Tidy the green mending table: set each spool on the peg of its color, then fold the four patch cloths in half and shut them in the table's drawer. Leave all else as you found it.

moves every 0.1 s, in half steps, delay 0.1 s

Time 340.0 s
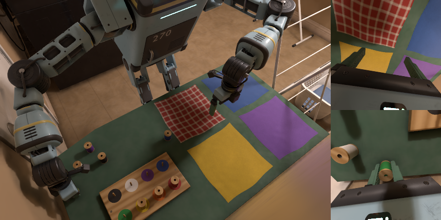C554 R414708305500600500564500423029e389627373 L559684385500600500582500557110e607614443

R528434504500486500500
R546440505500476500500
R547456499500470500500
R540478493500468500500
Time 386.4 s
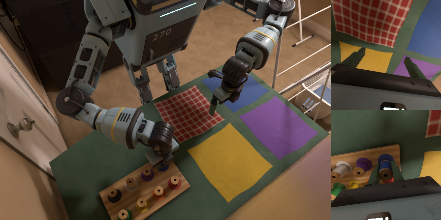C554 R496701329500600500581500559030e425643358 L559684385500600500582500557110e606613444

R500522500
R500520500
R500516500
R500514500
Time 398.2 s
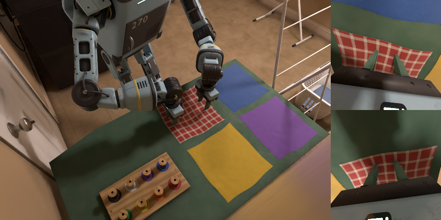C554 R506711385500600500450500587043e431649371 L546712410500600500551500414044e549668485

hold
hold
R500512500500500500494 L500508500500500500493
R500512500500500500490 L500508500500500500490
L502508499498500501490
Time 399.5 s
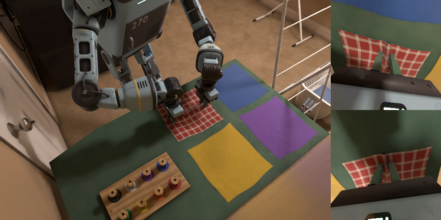C554 R506711386500600500450500587013e431649371 L546712410500600500550500414013e549668486

R499512498500500500495 L503508498500500500495
hold
L502508499500500500495
hold
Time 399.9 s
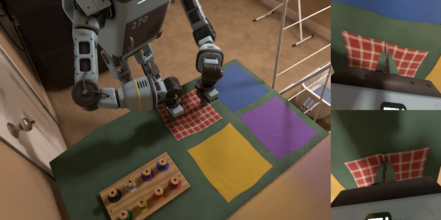C554 R506711386500600500450500586006e431649371 L546712410500600500550500414002e549668485

hold
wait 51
R499500498 L503496500
R499486498 L503484500
R500466497500500500495 L500464500
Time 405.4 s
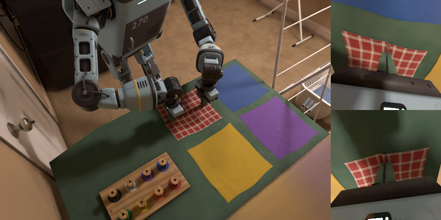C554 R506710386500600500450500587005e431649371 L546711410500600500550500414002e549668486

R502450499 L498452501
R500446497500498500500 L499448498
R500448493 L499450496500498500500
R500450487500498500500 L498450491e510474483
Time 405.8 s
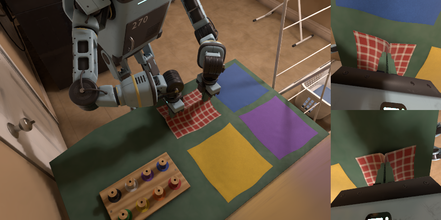C554 R506700385500600500449500586002e431645370 L546701410500600500551500414002e550665484

R501450484500496500500 L499452488500496500500e518466481
R502450483e503470490 L499450488e521460481
R503450480500496500500 L499452488501496502500e521460481
R502452476500496500500 L498452484501496502500e517456480
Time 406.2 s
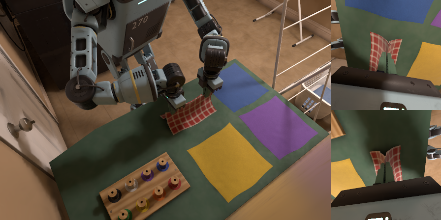C554 R507688382500600500447500585002e431640368 L546689407500600500553499415002e553659480

R502458473501494502500 L498456481501494502500e511456479
R503464478 L500462483500494500500e510460483
R502476483500496500500 L499474488e506472488
R501488492 L498488494e502486493
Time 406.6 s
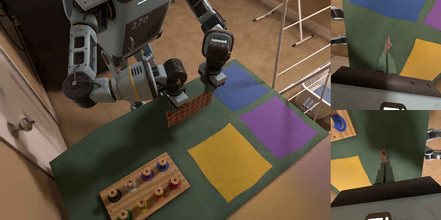C554 R507680377500600501444500583002e431635366 L546681404500600500556500417002e556649476

hold
hold
hold
hold
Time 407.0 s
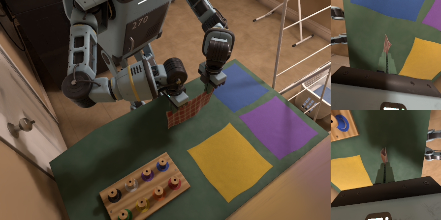C554 R507679376500600500444500583002e431634366 L546680403500600500556500417002e557647475

hold
hold
hold
hold
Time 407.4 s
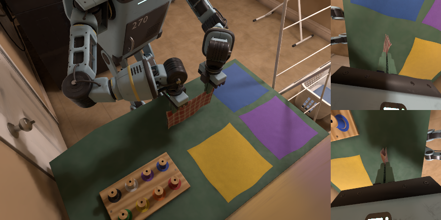C554 R507679376500600500444500583002e431634366 L546680403500600500556500417002e557647475

R495508506497500500500 L496506505499498498500
R491514514496500498500 L491514514496498498500e513512518
R484522522495500496500 L485524524495500496500e523516527
R482528529494500495500 L483530528494500495500e527518532
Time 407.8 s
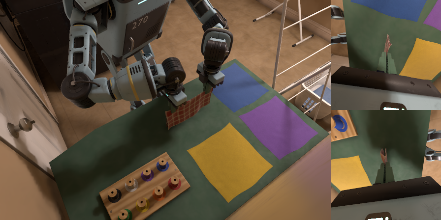C554 R506680378501600498444502583002e430635366 L544681405501600498556498417002e558649477

R480534530494500495500 L480534530492500496500e528518534
R480532530494500495500 L480532530492500496500e528512534
R480530530491500494500 L481532532491500494500e525510533
R479532531490500493500 L481532532491500494500e518518534
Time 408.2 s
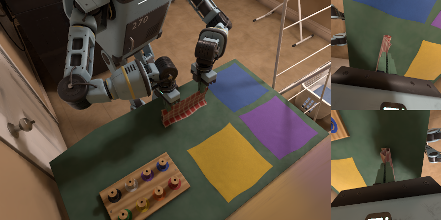C554 R502687384505600493444509582002e425638367 L540688411505600492556490418002e564652484

R479532531488500491500 L480532530490500493500
R480530530490500493500 L480532530488500491500
R480530530488500494500 L480530530488500491500
R480532530487500492500 L480532530488500494500
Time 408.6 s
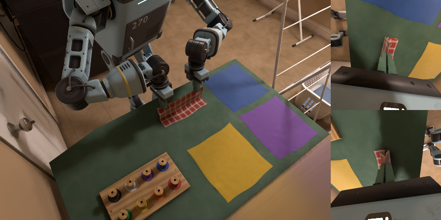C554 R497694391511598484445519581002e421642368 L536695418511598484555480419002e567657491

R482530529488500491500 L482530529488500494500
R482528529488500491500 L483530528488500491500
R482528526488500491500 L482528526488500491500
R481528527488500491500 L482528526488500491500
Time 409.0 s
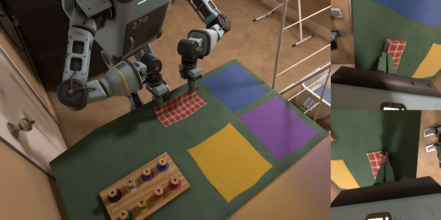C554 R493701397516595475447530579002e419646370 L532701424517595475554470421002e567663498

R482528526490500493500 L483528528490500493500
R483526528490500493500 L483528528490500493500
R486522521491500494500 L486522521491500494500
R489516516492500496500 L489516516492500496500
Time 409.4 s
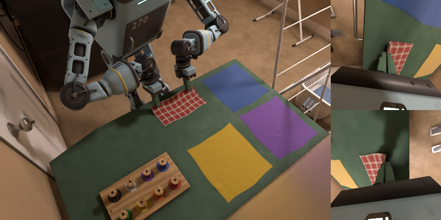C554 R489706403522592467449539576002e417652373 L528707430522592467552461424002e567667504

L496508508
hold
R500500500
hold
R500500500500500500510 L500500500500500500510
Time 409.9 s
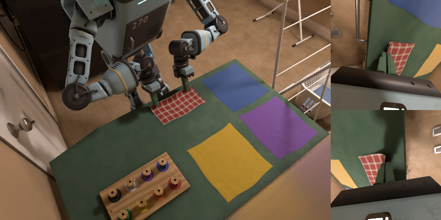C554 R489708404523591465449542575002e417654374 L527709431523591465551458425002e566669506

hold
hold
hold
R500500500500500500512 L500500500500500500512
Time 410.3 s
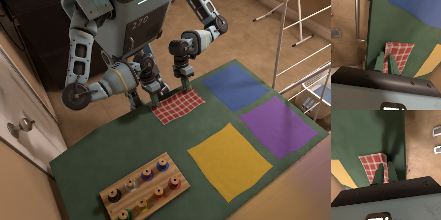C554 R488708404523591465449542575012e417654374 L527709431523591465551458425012e566669506

hold
hold
R498496501 L498496501
R496490505 L496492505
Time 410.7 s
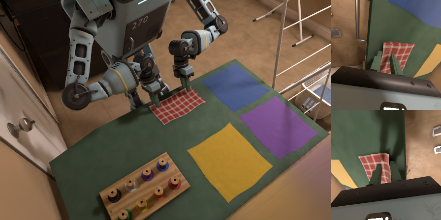C554 R488708404523591465449542575024e417654374 L527709431523591465551458425024e566669506

R494484509 L494484509
R492478513e505492496 L493480510
R491476512e506492495 L491476512
R491476512e505496496 L492476513
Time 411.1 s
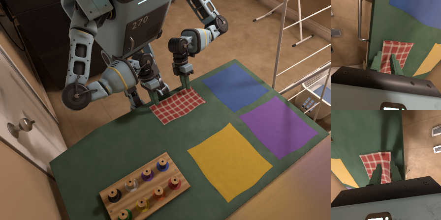C554 R487705406523591465449542575024e417653374 L526706433523591465551458425024e567668506

R494484509500500500500e506500498 L493480510
R498488507 L495484506
L496492505
hold
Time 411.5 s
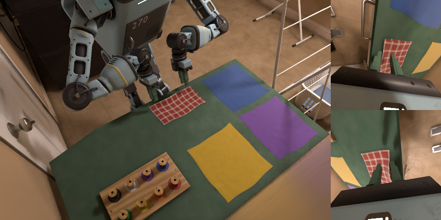C554 R486701408523591465449542575024e418653373 L524701435523591465551458425024e567668506

hold
R518500504504500502500 L518500501503500500500
R539500508506500505505 L538500507507500502505
R562500513510500507500 L561500511510502507500
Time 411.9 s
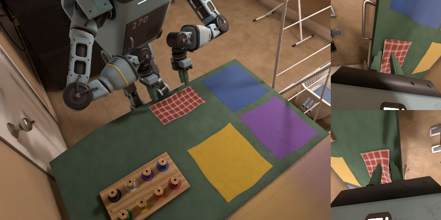C554 R487701408523591466449541576024e420653373 L526701436523591465551459425024e568668506

R579500518514500509504 L578502516514502509503
R587500519514500509500 L585500516516500511500
R586500520514500509503 L585500516516500511503
R586498520514502509500 L585500516516502511500
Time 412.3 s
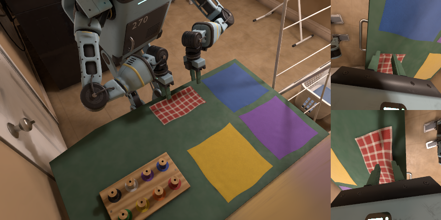C554 R503701412517595475447530579032e436656375 L541701439517595474553469421032e575663514

R587498519514502509503 L583500517516502511503
R586500520514500509500 L583500517517500510500
R586498520514500509503 L585498516516500508504
R586498520514500509500 L584498514514500509500
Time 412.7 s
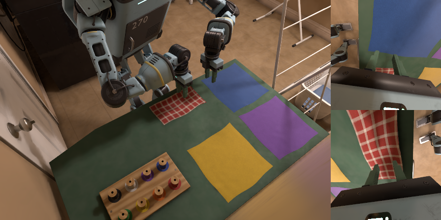C554 R522700416509599485446517582038e454656381 L559701442509599486554483418038e582657521

R587498519514500509503 L585498516514500509500
R585500519514500509500 L582502516514502509500
R583502517512502506500 L579504515510502507500
R575508513507502502500 L571508514505500504500
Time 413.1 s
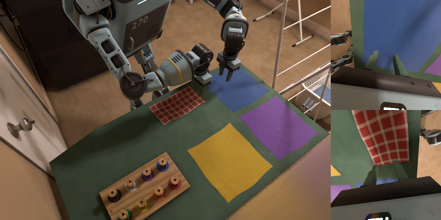C554 R540700421501600497445503583044e470654390 L577701446502600497554497416042e585652523

R570512512e555480539 L567512512503498500503
R566514510 L564514512
R563516510 L563514510
R566516510 L563516510499500498500
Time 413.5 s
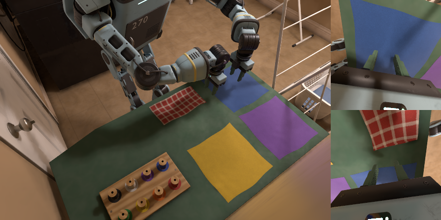C554 R556703424499600501446499584044e483651399 L592703449500600501555501416045e587650525

R563514510 L561516511e505488504
R552512509 L550512510
R536508505 L536506505
R518506501 L517504502
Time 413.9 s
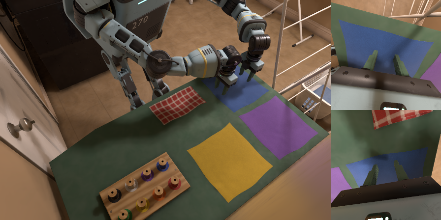C554 R568706426499600501446499584044e493646411 L605707451500600500555500416045e588647526

R507500500
L500500500
hold
R500502500 L500502500
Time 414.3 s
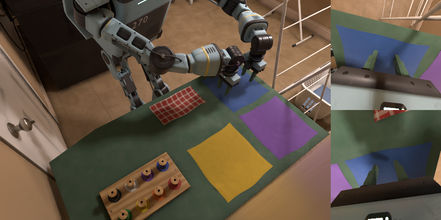C554 R571706427500600500446500584044e495645414 L607707452500600500555500416045e588647526

R500506500 L498506501
R498512501 L498512501
R497518502 L500516503
R498520504 L497518502
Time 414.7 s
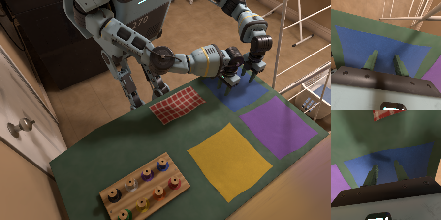C554 R571708427500600500446500584044e495646414 L607709452500600500555500416045e587648526

R500518503 L498516501
R500512500 L500512500
R499508498 L500510500
R500508500 L498508501
